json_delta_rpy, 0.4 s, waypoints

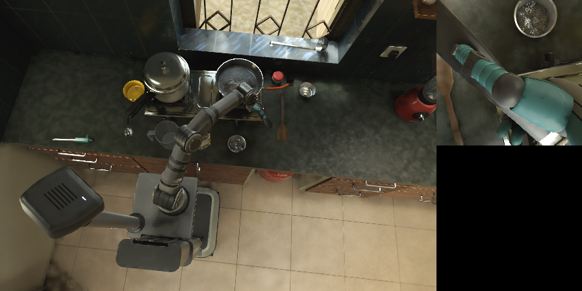R 542 -372 204, 46 -72 -52, -29 43 -86, 0, tips 92 28 55, 17 32 93, 5 30 84. Base. Camera -63 -213 1402, 30 2 -95, 10 -100 1

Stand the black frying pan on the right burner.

{"arm": {"position": {"x": -5.8, "y": 0.9, "z": -11.6}, "rotation": {"roll": -0.4, "pitch": -1.6, "yaw": 0.0}, "thumb": {"thumb_x": -4.3, "thumb_y": 5.8, "thumb_z": 2.0}, "index": {"index_x": -0.3, "index_y": -4.1, "index_z": -2.1}, "middle": {"middle_x": 0.0, "middle_y": -4.5, "middle_z": -4.4}}, "base": {"forward": 0.0, "left": -0.2, "turn_left": 0.0}}
